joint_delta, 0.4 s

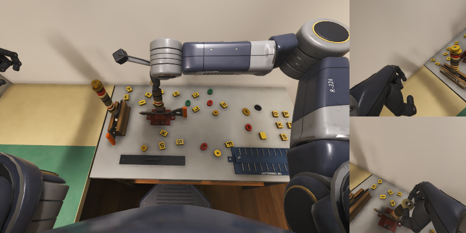R joints 9 95 -91 99 57 -81 99, 468 77 1005, 0 20 -98, 100 -3 0, 12, tips 17 27 107, 17 65 109, 7 45 63, -10 43 56, -22 42 50. L joints 86 74 -46 83 83 -96 -19, 419 499 1078, -1 -9 -100, -98 17 0, 26, tips 16 -19 107, 16 -75 108, 6 -44 74, -10 -40 66, -21 -39 59. Torso joints 569. Base. Head 1 60. Camera 100 4 1413, 50 1 -87, 2 -100 0

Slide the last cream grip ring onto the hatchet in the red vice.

R524457462521437556542488t500502498i501492497m500499501r500500500l500500500 L498504502497502498501499t500500501i500500500m500500500r500500500l500500500 T497 B500500500
